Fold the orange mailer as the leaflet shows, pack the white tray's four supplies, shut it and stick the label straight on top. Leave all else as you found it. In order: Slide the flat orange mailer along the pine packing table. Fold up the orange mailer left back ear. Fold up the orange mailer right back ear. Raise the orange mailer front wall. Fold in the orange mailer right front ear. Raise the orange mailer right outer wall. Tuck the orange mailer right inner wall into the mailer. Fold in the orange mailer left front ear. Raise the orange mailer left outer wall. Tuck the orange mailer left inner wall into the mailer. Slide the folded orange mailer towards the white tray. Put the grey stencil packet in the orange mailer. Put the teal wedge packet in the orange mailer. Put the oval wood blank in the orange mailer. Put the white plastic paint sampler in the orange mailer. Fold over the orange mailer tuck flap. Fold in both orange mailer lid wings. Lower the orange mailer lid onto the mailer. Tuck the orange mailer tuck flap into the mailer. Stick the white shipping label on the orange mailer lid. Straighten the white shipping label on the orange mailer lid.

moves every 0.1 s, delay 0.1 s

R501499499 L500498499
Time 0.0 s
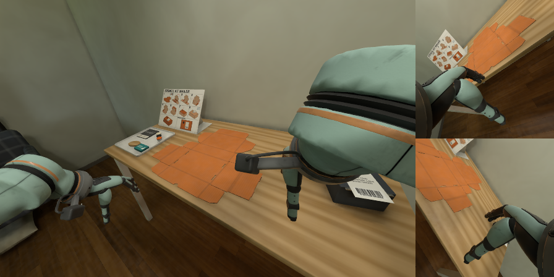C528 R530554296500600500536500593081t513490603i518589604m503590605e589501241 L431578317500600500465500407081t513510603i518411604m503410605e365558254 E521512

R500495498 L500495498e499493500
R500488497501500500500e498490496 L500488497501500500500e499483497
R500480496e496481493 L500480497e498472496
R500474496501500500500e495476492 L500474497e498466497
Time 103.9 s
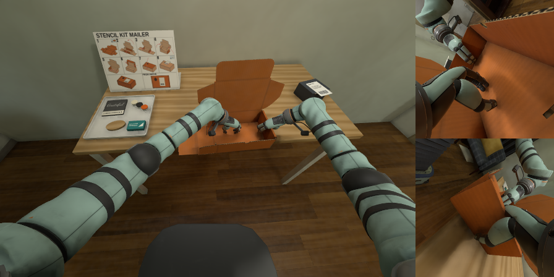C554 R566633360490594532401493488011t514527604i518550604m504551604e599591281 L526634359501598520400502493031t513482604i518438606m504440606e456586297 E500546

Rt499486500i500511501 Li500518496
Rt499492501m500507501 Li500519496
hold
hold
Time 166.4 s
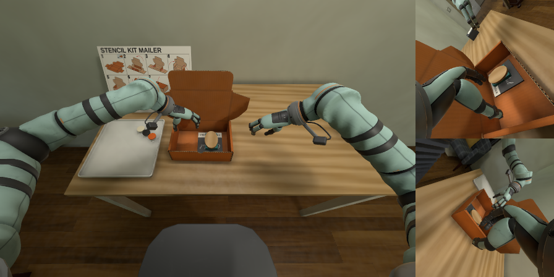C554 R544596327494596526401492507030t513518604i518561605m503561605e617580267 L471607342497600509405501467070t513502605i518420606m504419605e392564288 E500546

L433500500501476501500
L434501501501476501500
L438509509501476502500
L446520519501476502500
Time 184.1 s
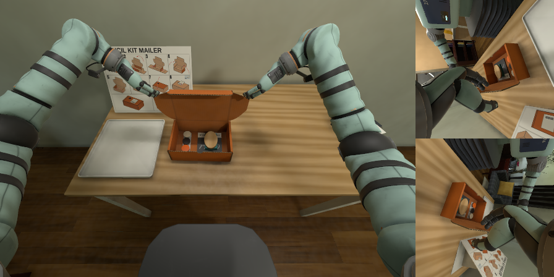C554 R538579359462578550430511430036t513515605i518564606m503564605e592572295 L449579362541579547434490575036t513485604i518436605m504436605e396557293 E500546

R490516498 L507516496
R488520498t500506500i500494500m500495500 L509520497i500505500
R490519499t500505500i500494500m500494500 L510519498t500496500i500505500m500505500
R494511497499499500500t500505500i500494500m500495500 L506512497499501500500t500496500i500505500m500505500
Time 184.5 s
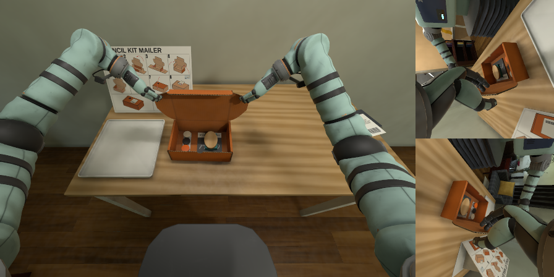C554 R534586358462578550430511430025t513521605i518558606m503559605e589578294 L453586361541579547434490575026t513480604i518441605m504441605e398563293 E500546

R498502495499498501500i500494500m500494500 L502502495499501499500t500496500i500505500
R500499494499498502500t500504500i500494500m500494500 L501498493499502498500t500496500i500506500m500505500
R500498493498498502500t500505500i500494500m500494500 L500498493498502498500t500496500i500505500m500505500
R499498492498500503500t500500499i500494500m500499500 L501499492497500498500t500496500i500506500m500505500
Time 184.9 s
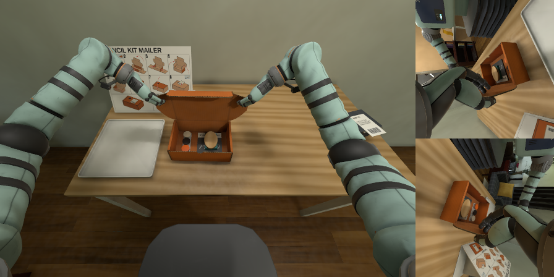C554 R533588357460578547431508428014t513525605i518551606m503552606e590579293 L454588359543579544436492576016t513476605i518448606m504447605e397564292 E500546

R498499491498501503500i500493499m500500499 L502499490497499497500t500501500i500506500m500505500
R496499489498503503500t500502499m500498499e499510495 L504498489498497496500i500506500m500505500
R494499488498507504500t501513497i499493497m500494498 L505499488498494496500i500506500m499500500
R491499487499517503500t502523492i499489494m501491497 L508499486499483497500t501492498i499504498m500501499e483507483
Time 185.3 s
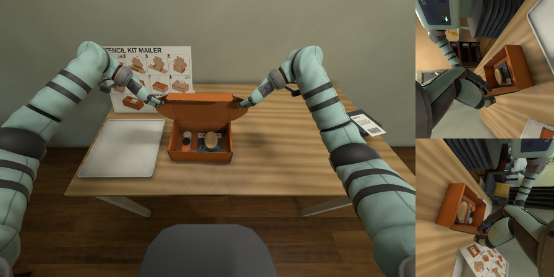C554 R532589353458578546428503430009t513525604i518543605m503551605e591583290 L455588355545578543433498574012t513477605i518454606m504452606e394566289 E500546

R488499486501527502500t503523492 L512499485501472499500t502481494i499509495m500504497e476507475
R485499485503532502500t503521492i499492496m501490496 L515499484503467499500t503472490i499513492m500508496e477506475
R482500486504534502500t503523490i499491495m500490495 L517500485504466498500t503472488i499513492m500510495
R480500490504534502500t504525488i499488494e486523487 L519500488505466498500t503475489
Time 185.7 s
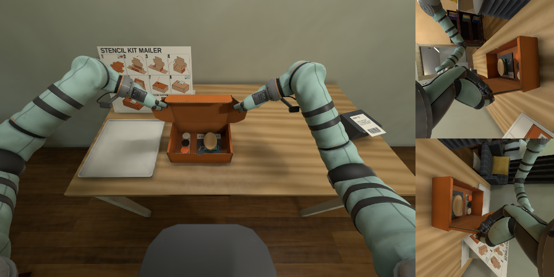C554 R527589348478576562406501465000t512530604i516540603m504546604e592594281 L459589350524577560408498540001t512471603i516461602m503454603e384567278 E500546

R480500493504533501500i500487493m500496498e477521492 L520500491505467498500i501512494m501506498e500503498
R481501495505532501500t504525488i499486493m500496499e471520495 L521501494505469497500t504476489m501504499e510515505
R483501497506529502500i498485492 L519501496506472497500t503476489i499513493m500503499
R490500498504517501500i498484491 L512500498504483498500i499514492m500502499
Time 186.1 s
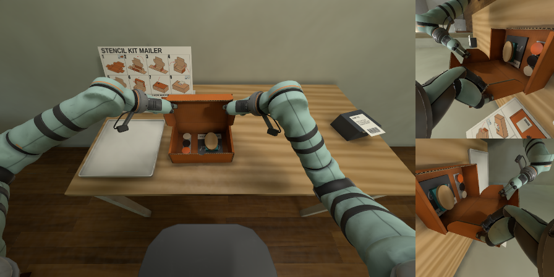C554 R520589346510571570401500514000t513532603i518541604m504543603e581603279 L466589347494572570400500492000t513469603i517460603m504458603e386572280 E500546

R497500499
hold
R500500499500500500500 L501499499
Li499516491m500501499
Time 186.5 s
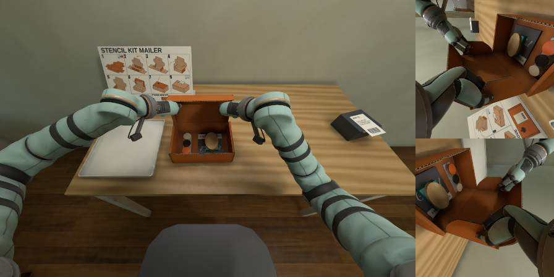C554 R518589345516569570403498524000t514532603i518541604m504543604e579604278 L468589347489570571402502482000t514469603i517460603m504458603e387573280 E500546

hold
hold
R501499501 L502499502 B499500500
R502499504500500499500 L503499505 B496501501
R503500506 L503499507 B493502501
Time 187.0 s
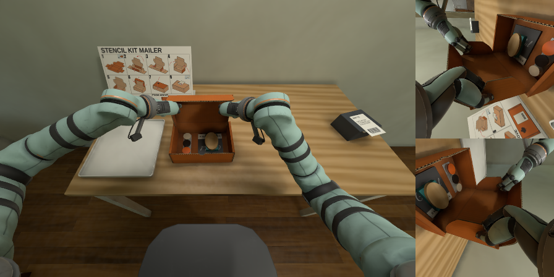C554 R518589346516570570403498524000t514532603i518541604m504543604e579603278 L468589347489570571402502482000t514469603i517460604m504458602e388573280 E500546

R503500508 L503499508 B491502501
R504500510 L504499511t501477489i499517490m500501500 B489502502
R505499512 L506499513 B488503502
R505499513 L506499514 B487503502
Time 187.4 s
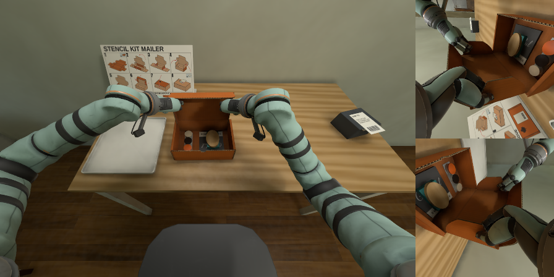C554 R520589350516569570403498525000t514532603i518541604m504543604e580602279 L470589352489570571402502482000t514469603i517459604m504458603e390573283 E500546

R505500514 L506500515 B486503502
R506500513t501524488i498483490m500498499 L506499514500501501500 B486503502
R505500512500501499500 L506499513 B486503502
R505500512 L505499513 B487503502
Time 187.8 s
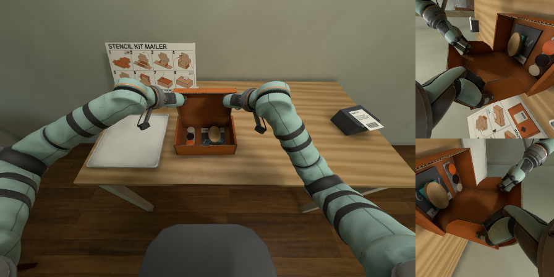C554 R522589356517569570403498525000t514532603i518541604m504543604e580600281 L472589358489570571401502483000t513469603i517459604m504458603e394573286 E500546

R504499510500500500500 L504499510 B490502502
R503499507 L504499508i499517489m500501500 B492501502
R503500505 L504500507 B494501501
R502500502 B496501500
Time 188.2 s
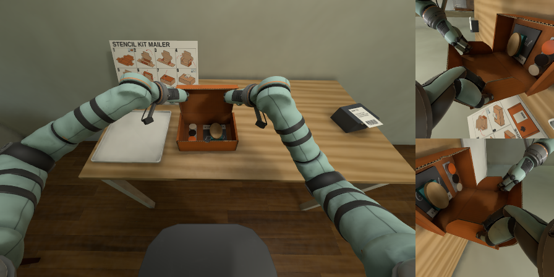C554 R524589360517569570403498526000t513532603i517541604m504543604e581598283 L473589362489570571401502483000t513469603i517460603m504458603e397573289 E500546

R500499501 L501499501
hold
hold
Lt500477489i499518489m500499500
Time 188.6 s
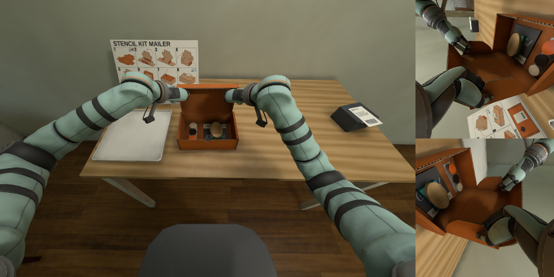C554 R524589361517569570403498526000t513532603i517541604m504543604e581598283 L474589363489570571401502483000t513469603i517460603m504458603e397573289 E500546

hold
hold
R503503491508496500500 L500503491509498500500t500478490i499517489m500504497
R505509483517492500500 L500507483518497500500
R504515477523495499500i498482489m500499499 L501512477523498501500
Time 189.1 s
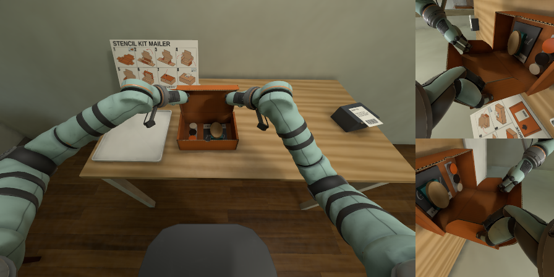C554 R525591357513560579402496519000t513532603i517541604m504543604e584603276 L473591359488560579402505481000t512469603i517460603m504458602e395579284 E500546

R502520476527498499500 L501517476526499501500
R501523478527499499500 L500520477527500501500
R502523481525498499500 L500521480526502502500
R504522484522493495500 L498519484522506506500
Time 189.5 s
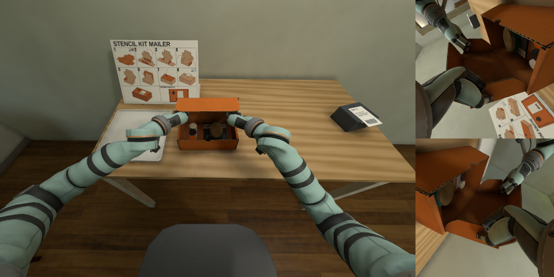C554 R525599349511526596401490514000t513532603i518541604m504544604e587615254 L473597351488526596402511485000t512469603i517460603m504458602e396599266 E500546

R506519488517490492500 L496517488517509509500
R505511494510493494500 L498510494509506507500
L500503498503502503500
L500500500
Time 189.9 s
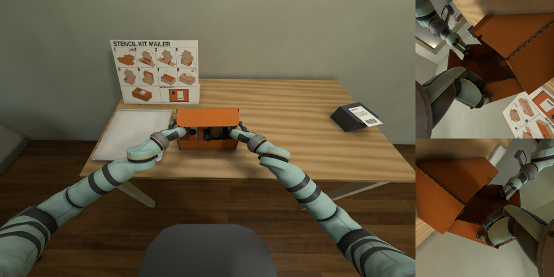C554 R527603346503509600400496503000t513532603i518541604m504544603e595612248 L472602348496510599400504495000t512470603i517460603m504458602e393601259 E500546

R500500499
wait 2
Lt501480492i499515491m500502499
Lt500490497i500507497m500501500
Rt503524488i498482489m500499500 Lt500501500i500499500m500499500
hold
